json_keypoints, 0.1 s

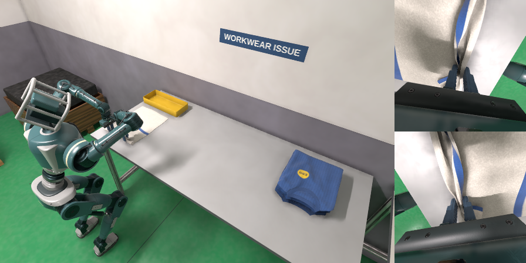R 403 -79 821, -2 -1 -100, 100 -1 -2, 15. L 400 72 819, 0 -1 -100, -100 0 0, 15. Base. Camera -273 -1182 1923, 62 43 -66, 58 -82 0
{"right": {"points": [405.0, -77.9, 940.8, 385.5, -78.9, 821.2, 420.0, -79.1, 820.6]}, "left": {"points": [399.2, 72.3, 939.4, 382.2, 71.5, 819.3, 417.4, 71.6, 819.5]}, "base": [0.0, 0.0, 0.000]}

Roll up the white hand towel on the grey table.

{"right": {"points": [403.4, -78.1, 941.9, 384.9, -79.1, 822.3, 417.2, -79.4, 821.6]}, "left": {"points": [397.7, 72.1, 940.5, 381.8, 71.3, 820.5, 414.7, 71.4, 820.6]}}
